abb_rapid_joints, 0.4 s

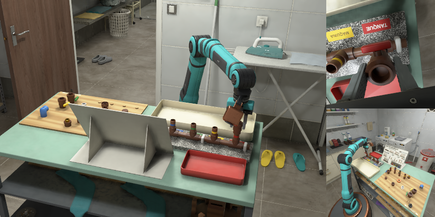R joints -60 16 75 0 89 31, 440 664 1003, 0 0 -100, -49 87 0, 43. Base. Camera 1664 1472 1811, -61 -65 -46, -73 68 2
MoveAbsJ [-60.3,16.5,74.8,0.0,88.6,31.3], vmax, fine, tool0;
g_MoveTo 43.0;
Set_base [0.0,0.0,0.0];

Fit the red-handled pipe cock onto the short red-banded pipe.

MoveAbsJ [-60.2,16.4,77.2,0.0,86.2,31.2], vmax, fine, tool0;
g_MoveTo 33.3;
Set_base [0.0,0.1,0.0];
